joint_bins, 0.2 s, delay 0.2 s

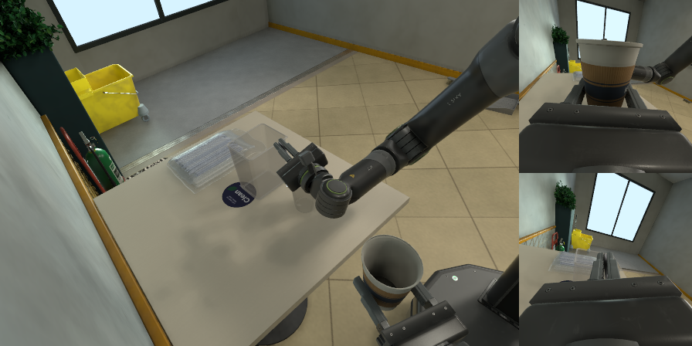R joints 7 28 92 -68 -102 58, 403 -601 253, -17 -98 7, -91 18 37, 6. L joints 49 -18 34 88 -85 80, 522 -223 249, -32 -94 8, -95 32 0, 66. Torso joints 761. Camera 789 -114 743, -39 -62 -68, -77 63 -13

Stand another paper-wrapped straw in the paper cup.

136 141 145 135 120 106 17 128 128 128 128 128 128 150 128
